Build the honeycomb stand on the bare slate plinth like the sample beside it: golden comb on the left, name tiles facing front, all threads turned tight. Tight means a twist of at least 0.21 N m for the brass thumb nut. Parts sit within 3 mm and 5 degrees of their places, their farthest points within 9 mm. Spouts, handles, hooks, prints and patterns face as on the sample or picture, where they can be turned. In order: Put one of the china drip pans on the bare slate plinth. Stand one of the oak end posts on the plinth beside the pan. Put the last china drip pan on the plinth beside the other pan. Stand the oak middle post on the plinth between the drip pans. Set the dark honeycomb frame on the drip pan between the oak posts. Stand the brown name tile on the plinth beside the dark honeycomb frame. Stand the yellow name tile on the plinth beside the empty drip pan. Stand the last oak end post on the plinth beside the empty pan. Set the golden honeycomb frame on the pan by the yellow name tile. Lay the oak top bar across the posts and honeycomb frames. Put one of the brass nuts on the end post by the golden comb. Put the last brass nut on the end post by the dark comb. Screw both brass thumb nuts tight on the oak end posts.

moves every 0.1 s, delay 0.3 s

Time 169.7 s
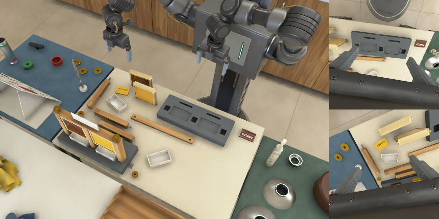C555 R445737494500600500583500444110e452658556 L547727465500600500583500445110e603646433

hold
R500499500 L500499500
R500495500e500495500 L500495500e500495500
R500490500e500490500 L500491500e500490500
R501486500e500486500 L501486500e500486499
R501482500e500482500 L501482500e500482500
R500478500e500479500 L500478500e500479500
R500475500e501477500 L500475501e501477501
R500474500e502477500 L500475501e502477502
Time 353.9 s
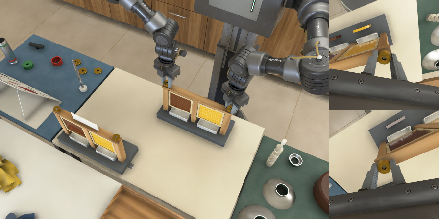C555 R500748461500600500576500435028e457640481 L567748426500600500552500415028e609653391

R501500501500554500500 L500500500500554500500e497494501
R501500501500555500500 L500500500500556500500
R500500500500555500500 L500500500500556500500
R500500500500555500500e497505502 L501500500500555500500
R500500500500555500500 L501500500500555500500
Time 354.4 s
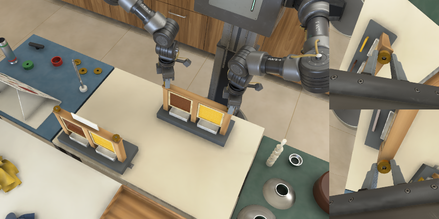C555 R500748461499600500493500400028e456642481 L566748426500600500463500407028e608651392

R500500501500555500500 L501500500500555500500e496495502
R500500500500554500500 L500500500500555500500
R501500500500555500500e498504501 L500500500500556500500
R501500500500554500500 L501500501500554500500
R501500500500554500500 L501500500500554500500
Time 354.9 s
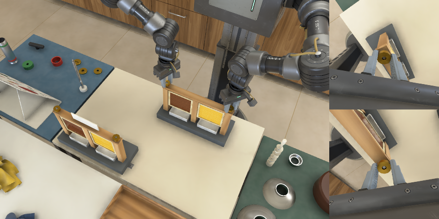C555 R500748461500600500412500453028e454646482 L566748426500600500401500483028e607649392

R501500500500555500500 L501500500500555500500e498496501
R500500500500555500500e496504503 L501500500500555500500
R500500500500555500500 L501500500500555500500
R501500500500555500500 L501500500500556500500
R501500500500554500500e498504502 L500500500500555499500e494495502
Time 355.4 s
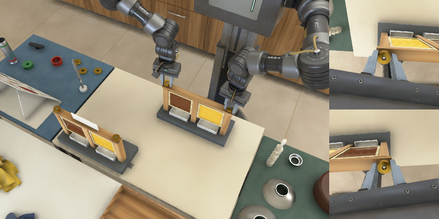C555 R500748461500600501413499549028e453648483 L566748426500600500433500574028e607648392

R501500500500555500500 L500500500500555499500
R501500500500555500500 L500500500500555500500
R500500500500555500500 L501500500500556500500e498495501
R500500500500555500500 L501500500500555500500
R500500500500555500500e500503501 L501500500500554500500
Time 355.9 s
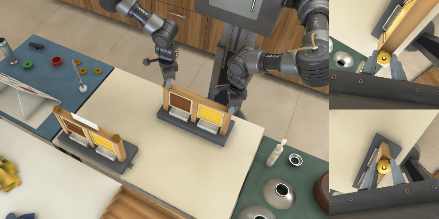C555 R500748461500600500496500600028e452651484 L566748426500600500529500596028e605646393

R501500500500555500500 L501500500500555500500
R501500500500554500500 L500500500500555500500
R500500500500555500500 L500500500500555500500
R500500500500554500500e501497499 L500500500500555500500e496494503
R500500500500550500500e503489497 L500500500500551500500
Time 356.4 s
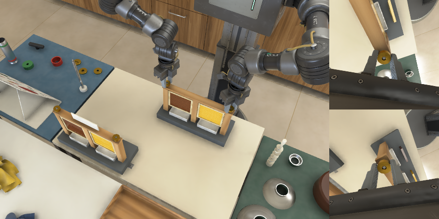C555 R500748461500600500583500556028e451654485 L567748426500600500597500526028e604644393

R500500500500532500500 L501500500500532500500
R500500500500513500500 L500500500500513500500
L500500500
hold
R500500500500500500511 L500500500500499500511
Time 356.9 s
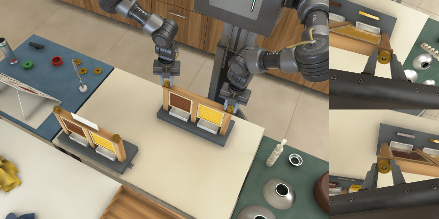C555 R500748461500600500600500490028e451653485 L567748426499600500591501458028e604642394

hold
hold
hold
hold
hold
hold
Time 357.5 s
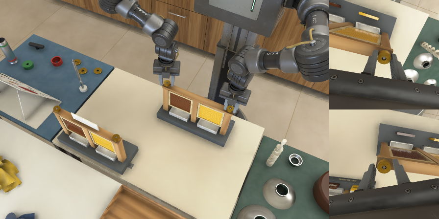C555 R500748461500600500599500490039e451653485 L566748426499600500591500458028e603642394

hold
R500500500500496500500 L500500500500496500500
R500500500500476500500 L500500500500476500500
R500500500500454500500 L500500500500454500500
R501499500500443500500e502494498 L500500500500444500500
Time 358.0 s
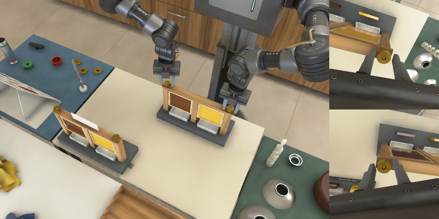C555 R500748461500600500600500492039e451653485 L566748426499600500592500460039e603642394

R501500501500441500500 L501500500500441500500
R500500501500441500500e503492498 L501500501500441500500e501503499
R500500500500441500500 L500500501500441500500
R500499500500441500500 L500499500500440500500
R500500500500442500500e503494498 L500500500500441500500e503503498
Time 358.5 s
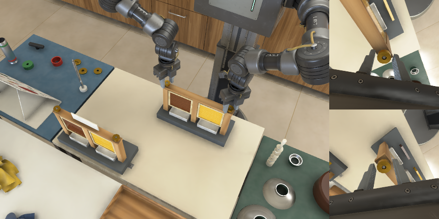C555 R501749461500600500562500578039e452650484 L567748426500600500584500554039e605645393

R500500500500441500500 L500500500500441500500
R500500500500441500500 L500500500500440500500
R500500500500442500500e503493498 L500500500500441500500e500503500
R500500500500441500500 L500500500500441500500
R500499501500441500500 L500500500500442500500
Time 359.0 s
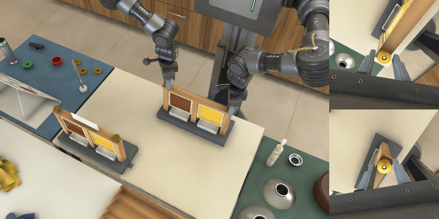C555 R500748461500600501459500591039e453647483 L567748426500600500490500600039e606647392

R500499501500441500500e503492498 L500500501500441500500
R500500500500442500500 L500500500500441500500
R500500500500441500500 L500500500500440500500e500500500
R500500500500441499500 L501500500500440500500
R500500500500440499500e504492498 L500499500500440500500
